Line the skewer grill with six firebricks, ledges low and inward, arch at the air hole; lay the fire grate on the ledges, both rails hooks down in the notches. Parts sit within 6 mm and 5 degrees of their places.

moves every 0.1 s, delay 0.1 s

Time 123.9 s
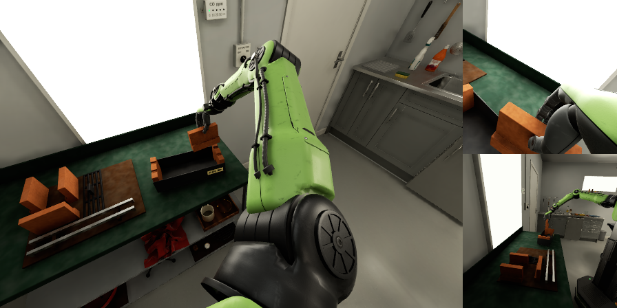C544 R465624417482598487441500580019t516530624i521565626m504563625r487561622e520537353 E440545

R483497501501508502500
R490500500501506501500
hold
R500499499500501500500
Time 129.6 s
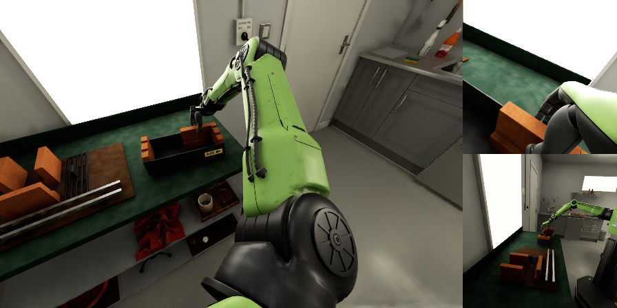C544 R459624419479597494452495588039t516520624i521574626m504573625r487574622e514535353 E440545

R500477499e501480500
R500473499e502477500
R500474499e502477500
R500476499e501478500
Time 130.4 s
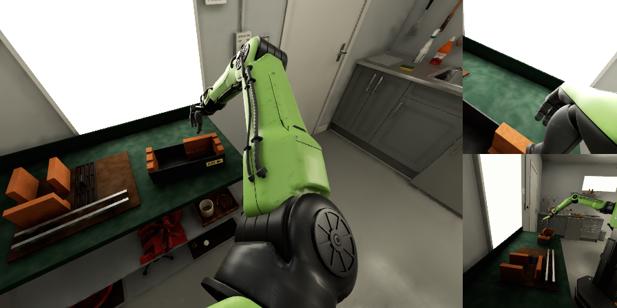C544 R459624419478597494452495588039t516520624i521574626m504573625r487574622e514535353 E440545

hold
hold
hold
B503500503
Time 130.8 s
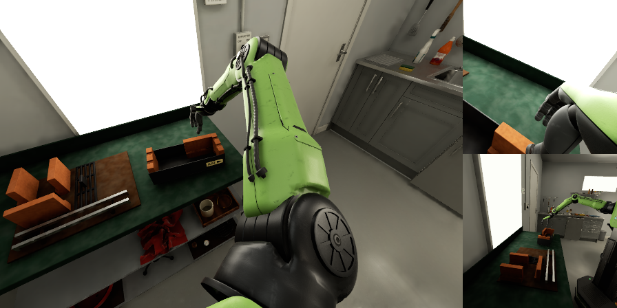C544 R459624419478597494452495588039t516520624i521574626m504573625r487574622e514535353 E440545

B510500512
B519500526
R495502501 B528501543
R494502500 B537502557
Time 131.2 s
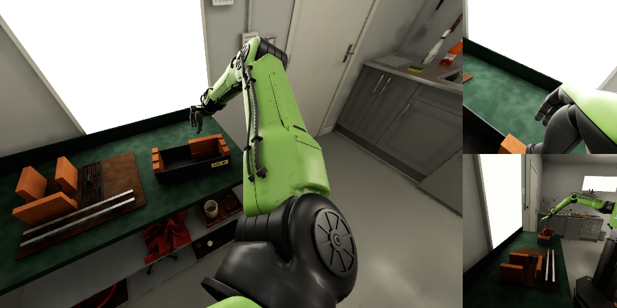C544 R458624419478597494452495588039t515520624i521574626m504573625r487574622e516535353 E440545

R494501500 B545503566
R496500500 B551504573
B554505578
R498500499 B557506580
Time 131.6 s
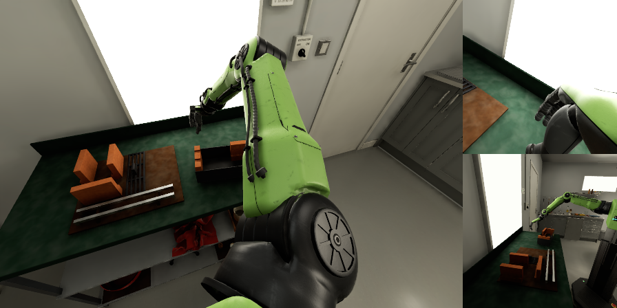C544 R458624419478597494452495588039t515520624i521574626m504573625r487574622e520535351 E440545

B559506580
B559506578
B557506574
B554505569
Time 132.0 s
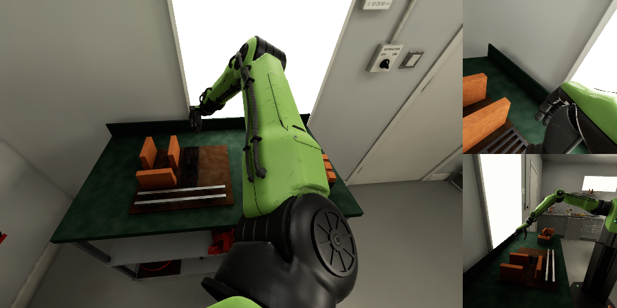C544 R458624419478597494452495588039t516520624i521574626m504573625r487574622e521535351 E440545

B549505560
R502498499 B542504551
B534503540
R503499499 B525503528
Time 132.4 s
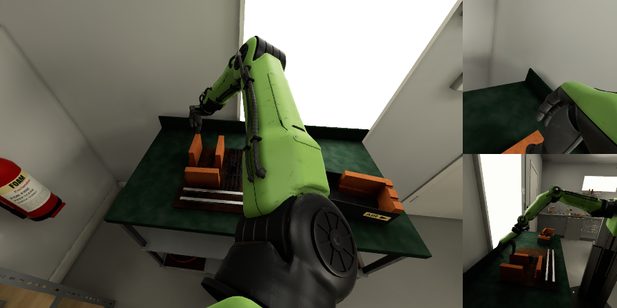C544 R458624419479598494452495588039t516520624i521574626m504573625r487574622e518535351 E440545

R504499499 B515502517
R505498499 B506502505
hold
hold
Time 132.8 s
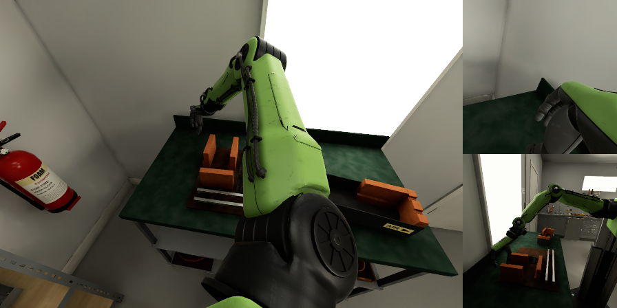C544 R459625419479598494452495588039t515520624i521574626m504573625r487574622e514535353 E440545

hold
hold
hold
hold
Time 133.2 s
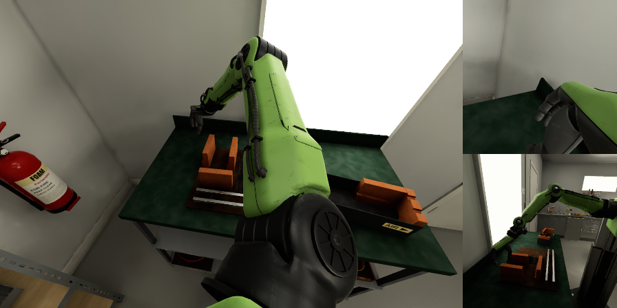C544 R459624419478597494452495588039t516520624i521574626m504573625r487574622e515535353 E440545

hold
hold
hold
R506502499500497498500 B500500500
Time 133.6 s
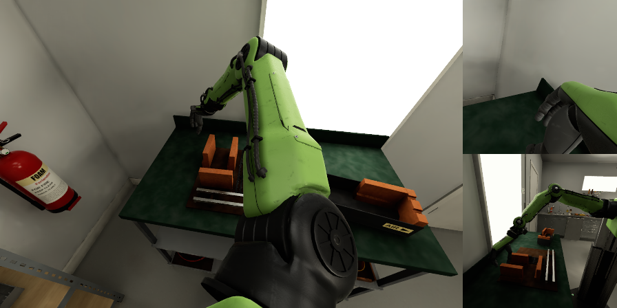C544 R459624419478597494452495588039t515520624i521574626m504573625r487574622e514535353 E440545

R513503498499492496500
R520503497499488495500
R525504496499485494500
R527504496499483494500
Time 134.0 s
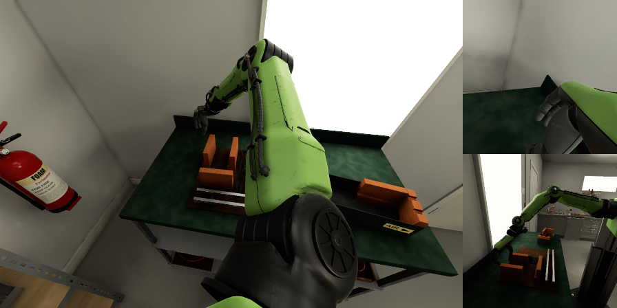C544 R465626418485598490441499580039t515520624i521574626m504573625r487574622e518536353 E440545

R526503495499482495500
R526503493499482496500
R527503493499482497500
R527502492499482497500
